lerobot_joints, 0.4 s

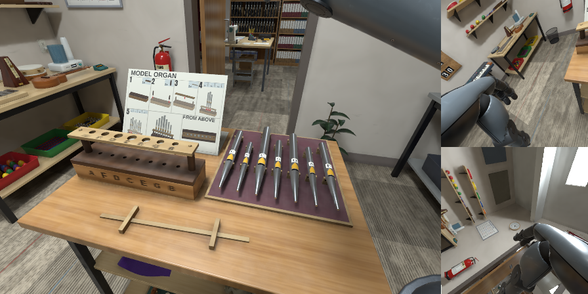R joints 83 106 -44 119 52 -45 41, 575 -313 544, 85 -22 -48, 53 31 79, 96, tips 17 -13 122, 29 106 123, 6 107 125, -18 107 121. L joints 8 85 34 120 78 -103 42, 458 442 287, 1 0 -100, -95 -31 -1, 68, tips 17 -4 124, 27 -89 125, 6 -89 125, -13 -40 66. Torso joints 498. Base. Head -25 33. Camera 131 -38 474, 76 -36 -54, -43 -90 0
{"right_j1.pos": 82.7, "right_j2.pos": 105.8, "right_j3.pos": -43.7, "right_j4.pos": 119.1, "right_j5.pos": 51.6, "right_j6.pos": -44.9, "right_j7.pos": 41.0, "right_grip.pos": 100, "right_thumb_x.pos": 16.9, "right_thumb_y.pos": -12.8, "right_thumb_z.pos": 121.9, "right_index_x.pos": 29.1, "right_index_y.pos": 106.0, "right_index_z.pos": 123.5, "right_middle_x.pos": 5.6, "right_middle_y.pos": 107.1, "right_middle_z.pos": 124.6, "right_ring_x.pos": -18.0, "right_ring_y.pos": 106.9, "right_ring_z.pos": 121.0, "left_j1.pos": 8.5, "left_j2.pos": 84.8, "left_j3.pos": 33.8, "left_j4.pos": 120.0, "left_j5.pos": 77.9, "left_j6.pos": -102.9, "left_j7.pos": 42.2, "left_grip.pos": 71, "left_thumb_x.pos": 16.9, "left_thumb_y.pos": -4.5, "left_thumb_z.pos": 123.6, "left_index_x.pos": 27.4, "left_index_y.pos": -89.0, "left_index_z.pos": 124.8, "left_middle_x.pos": 5.6, "left_middle_y.pos": -89.1, "left_middle_z.pos": 124.8, "left_ring_x.pos": -13.1, "left_ring_y.pos": -40.2, "left_ring_z.pos": 66.2, "t1.pos": 498.5, "forward.pos": 0.0, "left.pos": 0.0, "turn_left.pos": 0.0, "pan.pos": -25.2, "tilt.pos": 32.8}

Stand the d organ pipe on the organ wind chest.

{"right_j1.pos": 94.9, "right_j2.pos": 104.4, "right_j3.pos": -50.7, "right_j4.pos": 118.8, "right_j5.pos": 66.0, "right_j6.pos": -68.7, "right_j7.pos": 45.8, "right_grip.pos": 100, "right_thumb_x.pos": 16.8, "right_thumb_y.pos": -12.7, "right_thumb_z.pos": 121.9, "right_index_x.pos": 29.1, "right_index_y.pos": 105.9, "right_index_z.pos": 123.5, "right_middle_x.pos": 5.6, "right_middle_y.pos": 107.0, "right_middle_z.pos": 124.6, "right_ring_x.pos": -18.0, "right_ring_y.pos": 106.8, "right_ring_z.pos": 121.1, "left_j1.pos": 8.6, "left_j2.pos": 84.9, "left_j3.pos": 33.7, "left_j4.pos": 119.9, "left_j5.pos": 78.0, "left_j6.pos": -102.8, "left_j7.pos": 42.2, "left_grip.pos": 71, "left_thumb_x.pos": 17.0, "left_thumb_y.pos": -4.1, "left_thumb_z.pos": 123.5, "left_index_x.pos": 27.8, "left_index_y.pos": -89.6, "left_index_z.pos": 124.8, "left_middle_x.pos": 5.6, "left_middle_y.pos": -89.5, "left_middle_z.pos": 124.8, "left_ring_x.pos": -13.3, "left_ring_y.pos": -40.3, "left_ring_z.pos": 65.7, "t1.pos": 498.0, "forward.pos": 0.0, "left.pos": 0.0, "turn_left.pos": 0.0, "pan.pos": -25.1, "tilt.pos": 32.9}
